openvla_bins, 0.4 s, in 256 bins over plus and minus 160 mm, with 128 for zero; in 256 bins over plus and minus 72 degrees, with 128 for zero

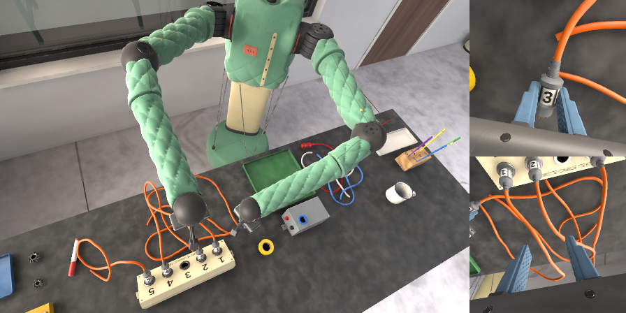R -150 216 871, -16 38 91, -90 31 -29, 46. L 39 285 1120, -9 46 89, -61 -73 31, 24. Camera 1986, 11 -50 -86

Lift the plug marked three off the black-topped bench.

125 118 122 126 131 125 131 167 74 83 146 132 130 1
